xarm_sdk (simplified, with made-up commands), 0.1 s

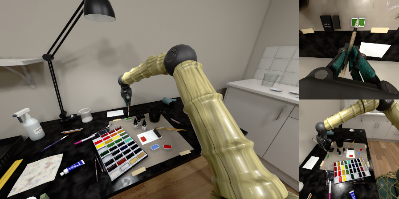R 994 -122 146, 33 -10 -94, 26 96 -1, 10. Base. Camera 138 -30 561, 86 -29 -42, -32 -95 0
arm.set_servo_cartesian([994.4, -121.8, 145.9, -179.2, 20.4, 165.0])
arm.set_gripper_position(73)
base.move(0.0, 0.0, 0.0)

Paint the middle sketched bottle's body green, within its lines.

arm.set_servo_cartesian([1002.9, -100.5, 131.6, -179.8, 20.4, 167.3])
arm.set_gripper_position(1)
base.move(0.1, 0.0, 0.0)
